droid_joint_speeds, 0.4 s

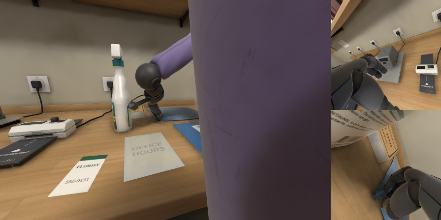R joints -41 124 28 123 55 -88 98, 452 -454 17, -25 -40 -88, 77 -64 7, 0, tips 18 38 101, 26 52 104, 7 52 104. L joints 139 4 -82 74 90 -98 70, 499 -25 370, 0 0 -100, -100 0 0, 83, tips 17 11 104, 26 -92 107, 7 -92 107. Torso joints 266. Head -60 13. Camera 214 -82 155, 48 -84 -23, -87 -50 0

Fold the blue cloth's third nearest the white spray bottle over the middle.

[-0.01, 0.01, 0.00, -0.05, 0.00, 0.03, -0.03, 1.00, 0.002, 0.010, -0.005, 0.000, -0.011, -0.004, 0.000, -0.012, -0.003, 0.00, 0.00, 0.00, -0.01, 0.00, 0.00, 0.00, 0.00, 0.000, 0.000, 0.000, 0.000, 0.000, 0.000, 0.000, 0.000, 0.000, 0.000, 0.00, 0.00]
